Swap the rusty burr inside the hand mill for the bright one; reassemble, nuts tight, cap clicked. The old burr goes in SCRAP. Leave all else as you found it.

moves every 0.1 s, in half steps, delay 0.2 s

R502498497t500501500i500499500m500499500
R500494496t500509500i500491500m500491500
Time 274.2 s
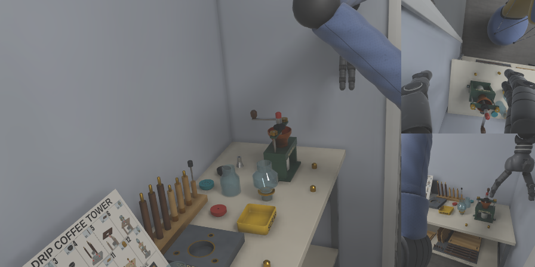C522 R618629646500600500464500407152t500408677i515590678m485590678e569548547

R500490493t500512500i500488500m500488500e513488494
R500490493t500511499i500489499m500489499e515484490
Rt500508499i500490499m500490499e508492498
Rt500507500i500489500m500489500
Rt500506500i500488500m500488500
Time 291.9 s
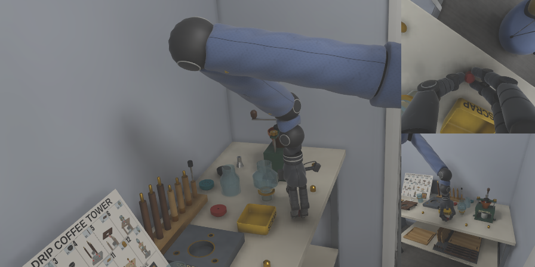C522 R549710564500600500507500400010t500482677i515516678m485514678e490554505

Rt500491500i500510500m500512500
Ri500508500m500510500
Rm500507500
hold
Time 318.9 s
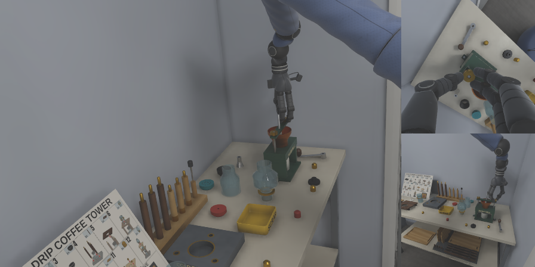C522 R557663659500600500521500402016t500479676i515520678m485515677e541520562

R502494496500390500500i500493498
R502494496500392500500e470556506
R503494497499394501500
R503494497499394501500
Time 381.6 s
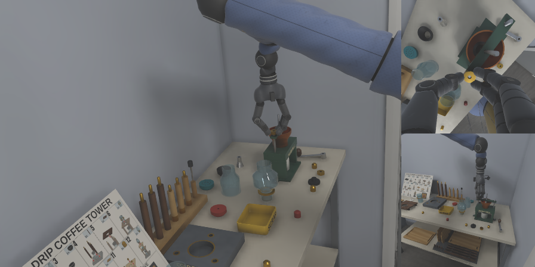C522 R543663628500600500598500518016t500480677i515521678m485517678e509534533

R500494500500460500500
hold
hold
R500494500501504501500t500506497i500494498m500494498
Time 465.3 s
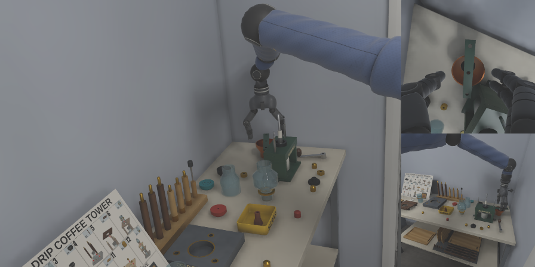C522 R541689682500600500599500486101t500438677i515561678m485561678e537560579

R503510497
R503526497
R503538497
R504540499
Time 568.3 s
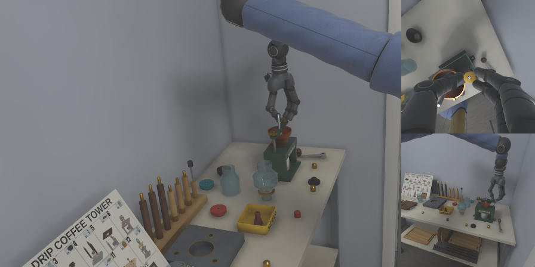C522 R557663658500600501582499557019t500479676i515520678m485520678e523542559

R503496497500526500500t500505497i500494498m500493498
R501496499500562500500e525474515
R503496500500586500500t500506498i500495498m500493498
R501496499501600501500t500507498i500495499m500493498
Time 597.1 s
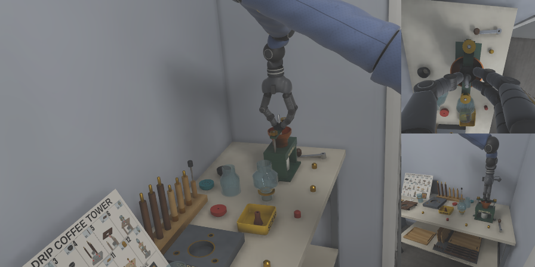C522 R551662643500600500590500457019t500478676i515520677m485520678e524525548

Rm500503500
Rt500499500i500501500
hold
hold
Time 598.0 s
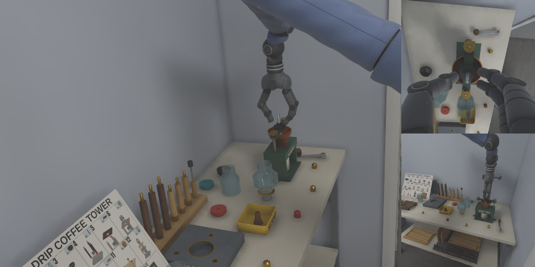C522 R551656643500600500590500457040t500468677i515530678m485530678e525522547

R529454511500514500500t500503500i500497500m500497500
R554490521500522500500t500502500i500498500m500498500
R574520530500530500500t500504499i500496499m500496499
R585544534500540500500t500501500i500499500m500499500
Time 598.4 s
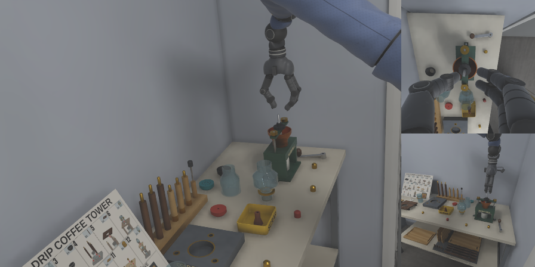C522 R555645645500600500587500451034t500471676i515528678m485528678e529514545

R585556534500548500500
R581566529500552500500
R577572528501554499500e555534575
R571576524501556499500
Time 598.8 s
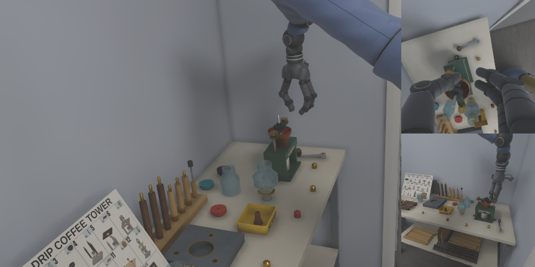C522 R572655653500600499568500427031t500473676i515526678m485526678e538517557

R567580523503556500500
R560586521503552500500
R552590518501548499500
R540592515501540499500
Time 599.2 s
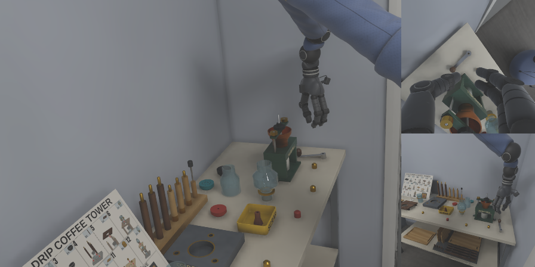C522 R587673659499600499533499406031t500473676i515526678m485526678e550524572

R529586508503532497500
R518566502504520499500
R507540499503510500500
R503518497
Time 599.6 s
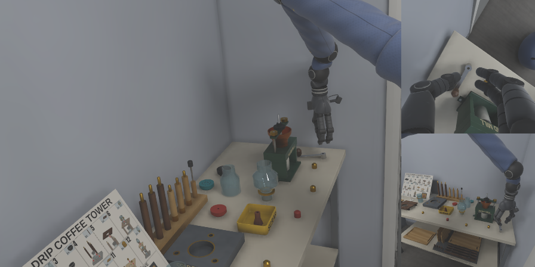C522 R594693662500600499505499400031t500473676i515526678m485526678e558534583

hold
hold
hold
hold
hold
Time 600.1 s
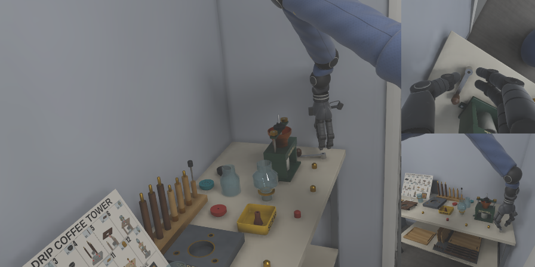C522 R595697663500600500503500400031t500473676i515526678m485526678e559538585

R499496499
hold
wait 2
R501512499500502500500
R500530500
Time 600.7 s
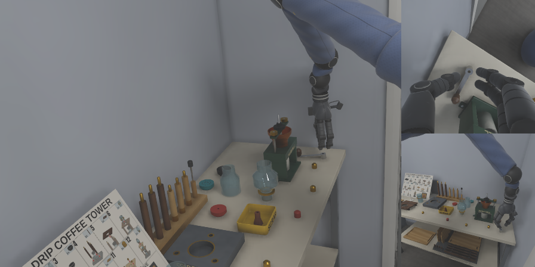C522 R594697663500600500503500400031t500473676i515526678m485526678e559538585

R499542499e517538525
R499544499e519536523
R500538497
R502524496
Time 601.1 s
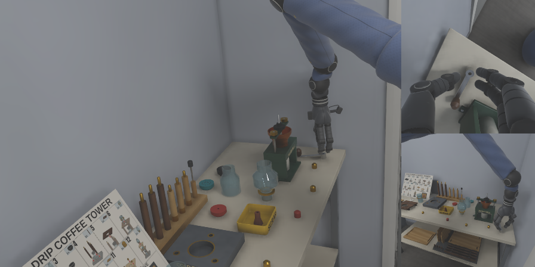C522 R594703663500600500502500400031t500473676i515526678m485526678e560541587

R502508496
R501500499
R501498499
Rt500504500i500495500m500495500
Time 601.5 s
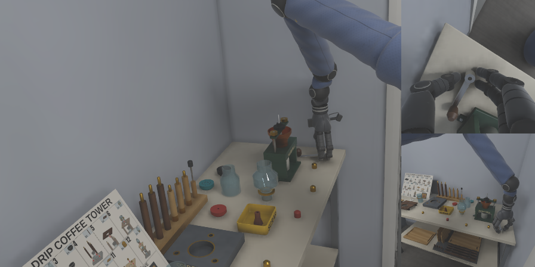C522 R594709663500600500502500400031t500473676i515526678m485526678e561545589

hold
Rt500504500
Rt500504500i500495500m500495500
Rt500504500
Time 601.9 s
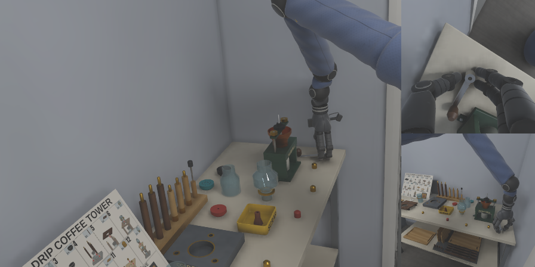C522 R594709663500600500502500400026t500475676i515523678m485523678e561545589

Rt500504500i500495500m500495500
Rt500504500i500495500m500495500
Rt500504500i500495500
Rt500499500i500499500m500496500
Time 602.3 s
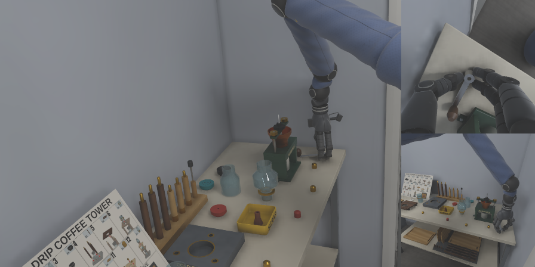C522 R594709663500600500502500400017t500479676i515519678m485519678e561545589

Rt500511495i500491496m500492496
Rt500524488i500481491m500483492
Rt500533482i500474487m500477488
hold
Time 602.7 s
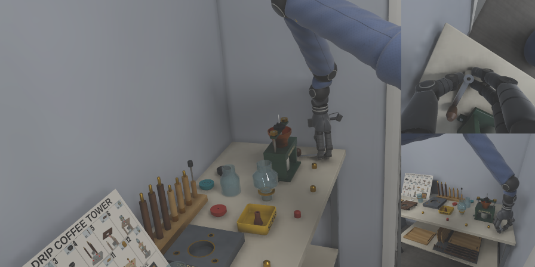C522 R594709663500600500502500400011t500481676i515516678m485513677e561545589

Ri500474488m500477489
Rt500529484
hold
hold
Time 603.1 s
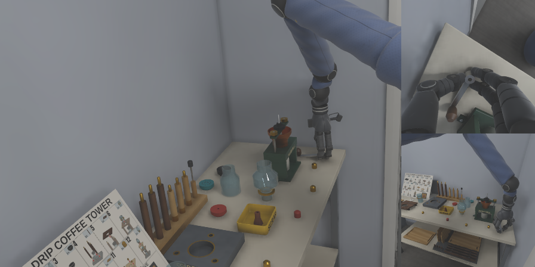C522 R594710663500600500502500400006t500485674i515515677m485512676e561545589

R501476499
R501454499
R500432497
R499416496
R499402496500502503500
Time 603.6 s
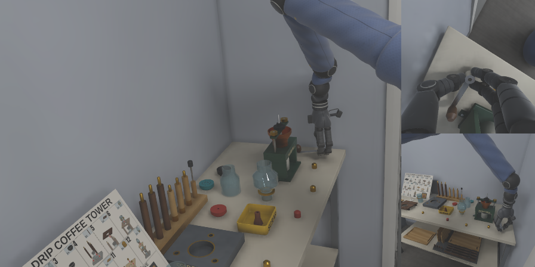C522 R594704663500600500502500400006t500485674i515515677m485512677e560542588

R493392495500502506500
R488388492500504506500
R479388489500504506500e514434471
R468390486500504508500
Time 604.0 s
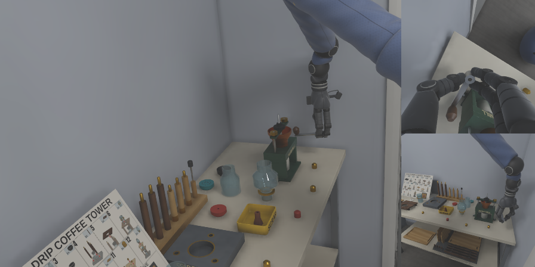C522 R593683662498600500501500400006t500485674i515515677m485512677e559530581

R461392481500504508500
R453398478498504507500
R442406475500504508500
R431418469500506508500
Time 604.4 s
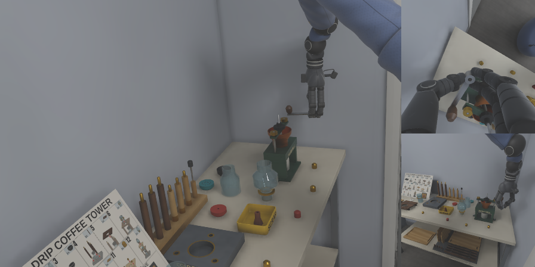C522 R585660659493600501498501400006t500485674i515515677m485512677e559513571

R421428464500506508500
R411442459498504507500e495462459
R407460458498502507500e490472463
R414484462500502506500e483488475
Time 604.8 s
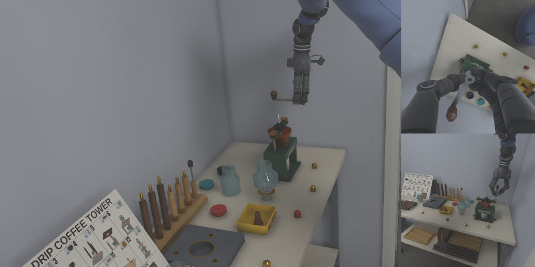C522 R570643653488599502493501400006t500485674i515515677m485512677e558500559

R428506468501502504500e481504488
R457522480500502503500
R484528488
R499522496500500503500
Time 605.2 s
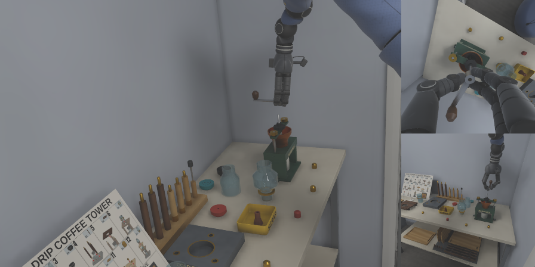C522 R552642645485599502492500400006t500485674i515515677m485512677e553495550

R503514497t500528485i500473487m500477488
R503504497
hold
hold
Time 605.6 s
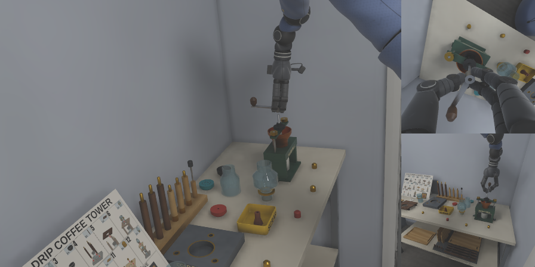C522 R551647645484599501492500400006t500485674i515515677m485512676e552498551

hold
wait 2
R503496497
hold
R503496497
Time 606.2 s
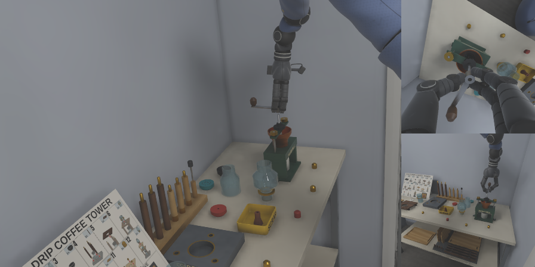C522 R551647645484599501492500400006t500485674i515515677m485512676e552498551

hold
R503496497
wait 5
R501500499491500502500
R503506500483498502500
R504514502486498502500
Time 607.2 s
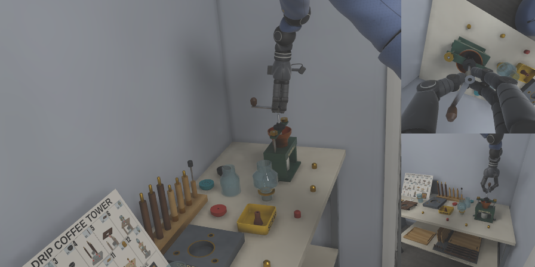C522 R551647645484599501492499400006t500485674i515515677m485512676e552498551

R503516500494500503500
R499514496
R500514494
hold
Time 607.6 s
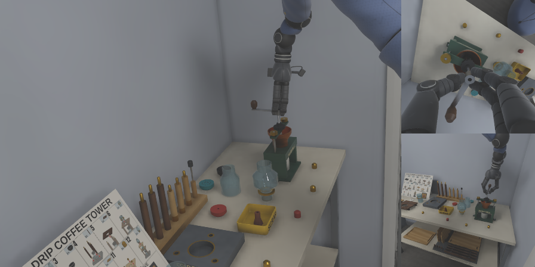C522 R551651645483598492493491401006t500485674i515514677m485512676e557500558

R503500497
hold
hold
R503510497
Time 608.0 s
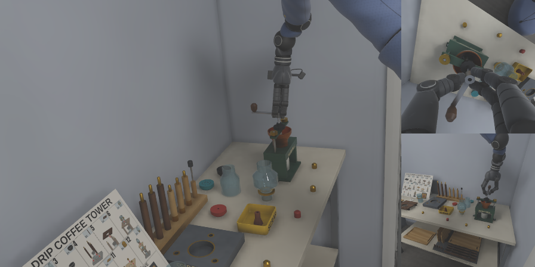C522 R551653645483598492492491401006t500485674i515514677m485512676e556502559

R503524497
R503528497
R503520497t500522490i500479491m500482492
R504508496t500508497i500493497m500494497
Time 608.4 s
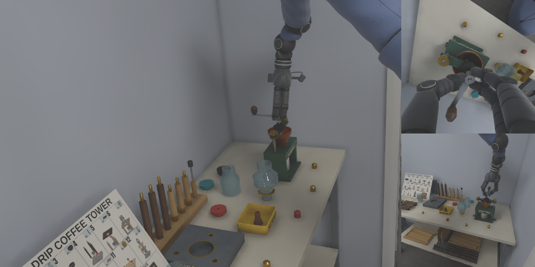C522 R551656645483598492493491401006t500485674i515514677m485512676e556504560

R504500496t500499500i500501500m500501500
Rt500498500i500502500m500502500
Rt500497500i500503500m500503500
Rt500497500i500504500m500504500
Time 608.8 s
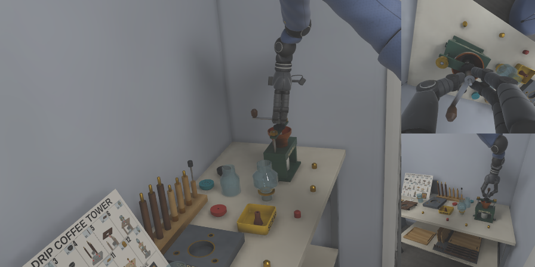C522 R551658645483598493493491401009t500483675i515516677m485514677e555505561

Rt500491500i500509500m500511500
Rt500491501i500508501m500513501
Rt500494501m500509501
Rm500503501
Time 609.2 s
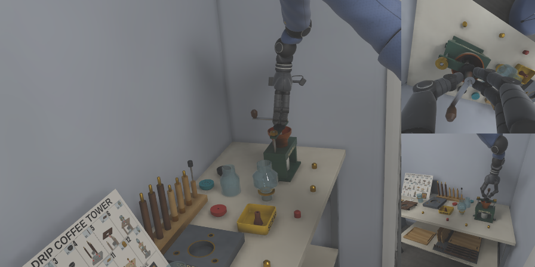C522 R551659645483598492492491401022t500476675i515522677m485521677e555505562

hold
Ri500501500
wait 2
R501478499
R501458499
R502438496
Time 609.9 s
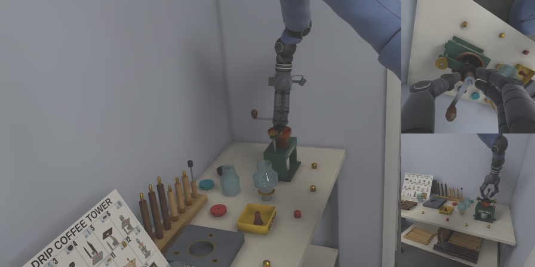C522 R551658645483598492492491401031t500472676i515526678m485526678e555505562

R499430490
R498440472500498497500
R499460449e489474464
R499490422500498497500e474480456
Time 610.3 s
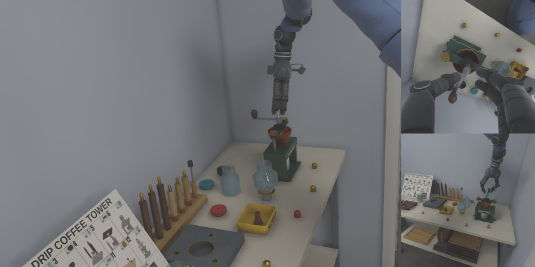C522 R551646644483598493493491401031t500472676i515526678m485526678e557499557

R500512402502496496500e457490450
R499528395503496494500
R498536397503496494500
R500542400503494494500
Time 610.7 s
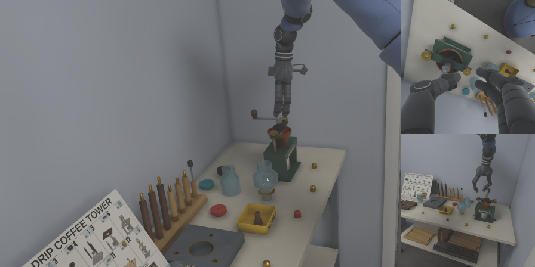C522 R551646627486599494495493400031t500472676i515526678m485526678e550493544

R500546402502494493500
R500550405502494493500e448524464
R500552405502494493500
R501556407503494494500
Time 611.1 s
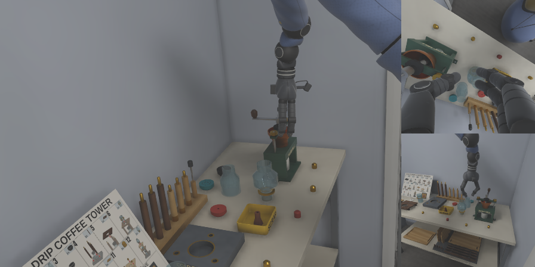C522 R550656606490599496498496400031t500472676i515526678m485526678e537495531

R500558408503496494500
R500560411502496496500
R500564414500494494500e450546478
R501568418502494493500e449552479
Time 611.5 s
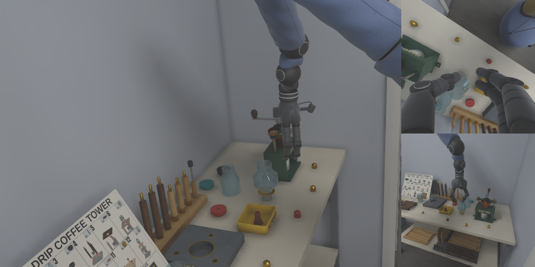C522 R550669586495600498502498400031t500472676i515526678m485526678e525500521

R499572422503496494500
R499574433503496497500
R501574448
R503558468499498499500
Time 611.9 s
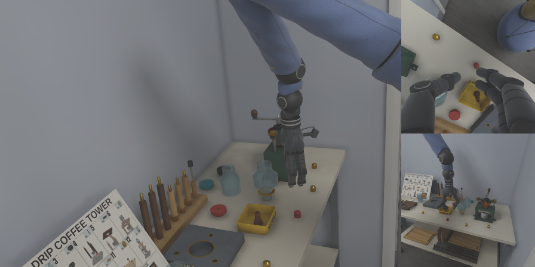C522 R549685569499600500505500400031t500472676i515526678m485526678e514511515

R503540486e481544518
R502518496500500500500e492522512
R502504496e498508507
Re498504504
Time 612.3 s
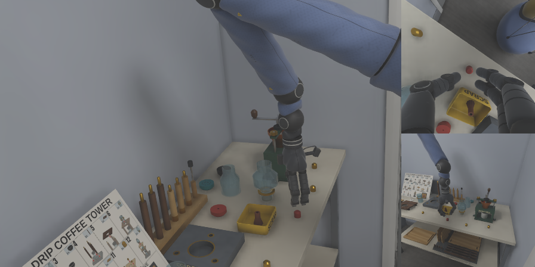C522 R550697564500600500507500400031t500473676i515526678m485526678e506522516

hold
hold
hold
hold
R501512499
